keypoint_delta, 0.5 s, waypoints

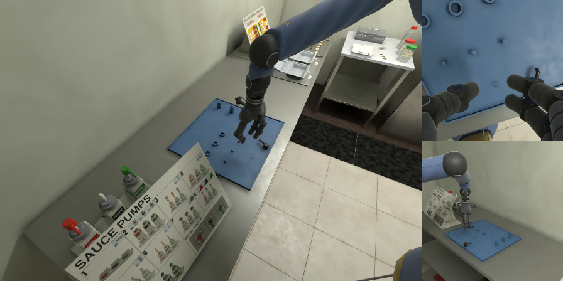R 158 605 577, 3 100 2, 80 -3 60, 36, tips 0 -30 177, 15 29 178, -15 28 178. Base. Camera 729, 0 74 67, 100 -1 0

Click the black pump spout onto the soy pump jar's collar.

R594543531500500502502500499t500500500i500500500m500500499 B500500500
